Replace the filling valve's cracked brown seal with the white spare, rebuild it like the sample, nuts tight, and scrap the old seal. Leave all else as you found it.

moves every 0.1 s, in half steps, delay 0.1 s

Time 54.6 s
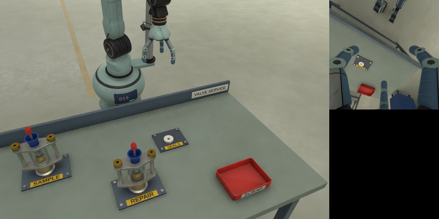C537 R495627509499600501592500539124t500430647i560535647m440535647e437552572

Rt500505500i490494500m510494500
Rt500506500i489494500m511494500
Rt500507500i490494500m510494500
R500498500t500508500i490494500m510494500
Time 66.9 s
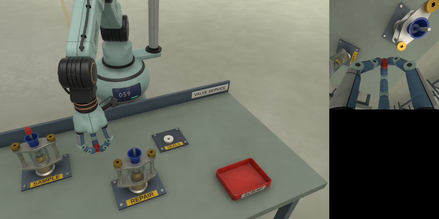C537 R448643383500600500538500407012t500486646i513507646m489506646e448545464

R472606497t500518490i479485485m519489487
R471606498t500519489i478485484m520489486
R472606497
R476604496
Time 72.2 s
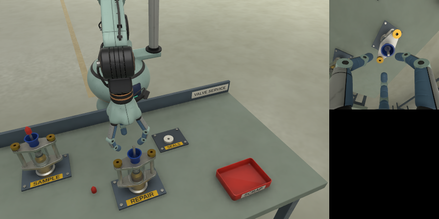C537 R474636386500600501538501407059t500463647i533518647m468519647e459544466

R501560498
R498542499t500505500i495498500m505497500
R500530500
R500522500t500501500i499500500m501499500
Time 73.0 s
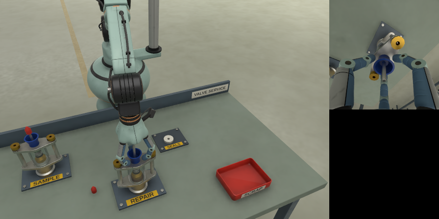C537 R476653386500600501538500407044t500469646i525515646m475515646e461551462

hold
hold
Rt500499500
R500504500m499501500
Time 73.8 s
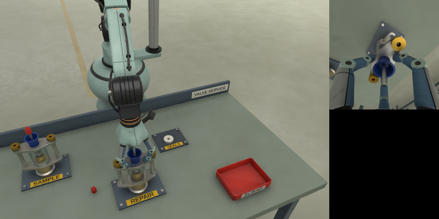C537 R476655386500600500538500407047t500468647i527515647m473516647e461551461

Ri501501500
hold
hold
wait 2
Rt500505500i496498500m504498500
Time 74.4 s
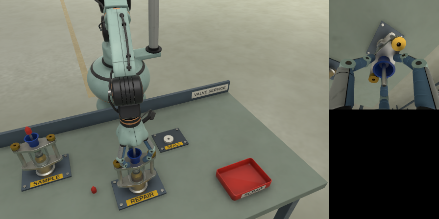C537 R476655386500600500538500407048t500468647i528516646m473516647e461551461

hold
Ri496498500m504497500
Rt500502499i498499499m502498499
Rt500505498i495497498m506497498
Rt500507498i493496498m507496498
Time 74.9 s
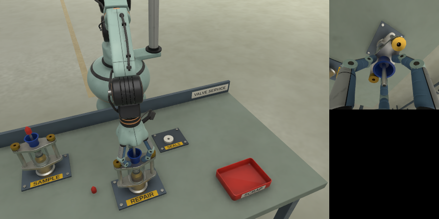C537 R476655386500600501538500407039t500473647i524514646m477513646e461551461

Ri494496498m506497498
Rt500498501i499500501m500500501
Rt500499500m501500500
Rt500504498i495497498m505497498
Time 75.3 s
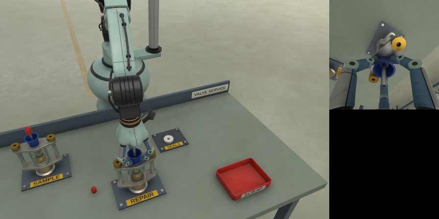C537 R476655386500600500538500407031t500476646i520512645m480511646e461551461

Rt500507497i492495496m509495496
hold
R498498499t500506498i492495497
hold
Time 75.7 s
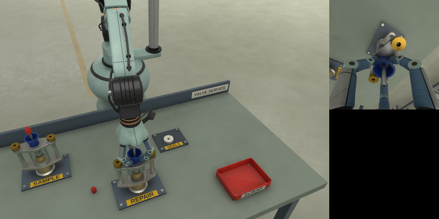C537 R476655386500600501538500407028t500477645i519511645m482510645e461551461

hold
hold
hold
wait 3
R500472500
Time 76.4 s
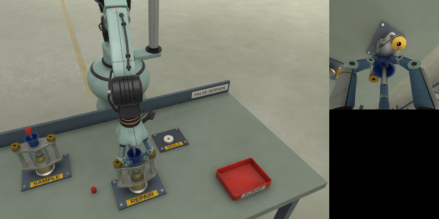C537 R476654386500600500538500407028t500477645i519511645m482510645e461551461

R500440500
R500414500
R498408506
R486420529
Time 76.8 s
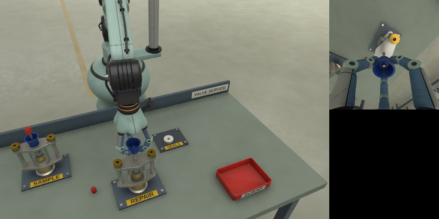C537 R476641386500600500538500407028t500477645i519511645m482510645e460547464

R472450557
R467498570
R469544568
R478578552
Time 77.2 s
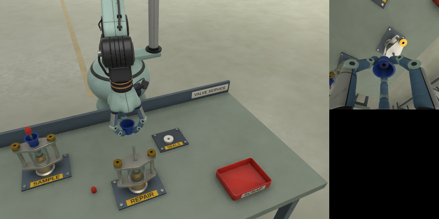C537 R471634398500600500538500407028t500477645i519511645m482510645e457535474

R485594533
R490602522
R490604520
R490602520
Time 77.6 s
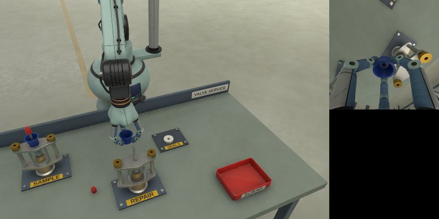C537 R468655405500600501538500407028t500477645i519511645m482510645e457537473

R490600520
R491602518
R494598513
R495586509
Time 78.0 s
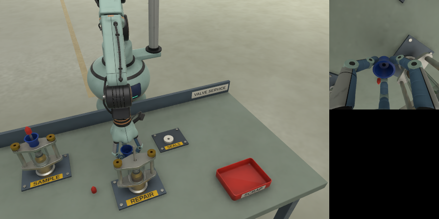C537 R466677409500600501538501407028t500477645i519511645m482510645e457545465

R498566506
R499542502
R500522500
R500514500
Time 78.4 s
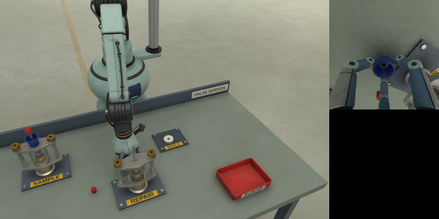C537 R465690410500600501538500407028t500477645i519511645m482510645e458554459

R500514500t500505499i494497498m505496498
Rt500502499i498499499m502499499
Rt500499500i501500500m499501500
Rt500497500i503501500m497502500
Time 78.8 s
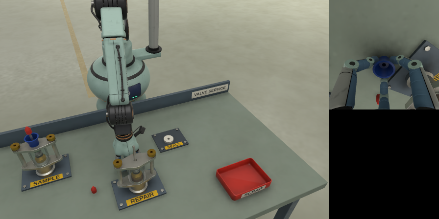C537 R465692410500600501538500407029t500477645i519512645m481511645e458556457

Rt500495500i504502500m496502500
Rt500493501i506504501m493504501
hold
Ri504502501m495503501
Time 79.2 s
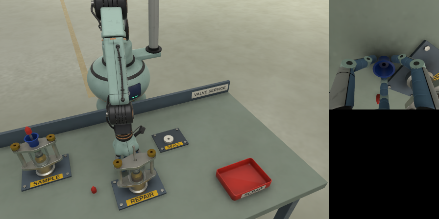C537 R465692410500600500538500407041t500471646i524514646m476514646e458556457

hold
Rt500499500
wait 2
R500494500t500496500i504503500m496502500
R500490500
R500486500
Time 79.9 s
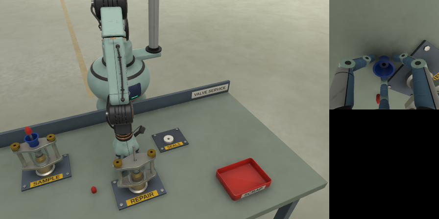C537 R465691410500600500538500407049t500467646i528516647m472516646e458556458

R500484500
R499470502
R499450502499508502500i499499500m501500500
R501426498497542503500t500505499i494496498m506497499
